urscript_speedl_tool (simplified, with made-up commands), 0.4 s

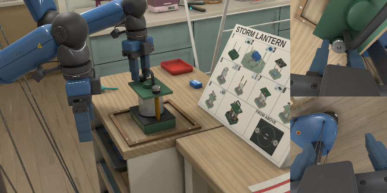R -165 378 721, 1 100 0, 10 0 -99, 94. L -46 397 1077, 0 100 0, -72 0 -70, 35. Base. Camera 539, -3 40 92, 100 8 0

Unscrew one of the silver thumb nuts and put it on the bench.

right: speedl(in_tool([0.000, 0.000, 0.000, 0.00, 0.00, 0.00]), a=5)
right: rq_move(0)
left: speedl(in_tool([0.008, -0.017, 0.000, -0.01, 0.01, 2.22]), a=5)
left: rq_move(160)
set_base([0.000, 0.000, 0.000])
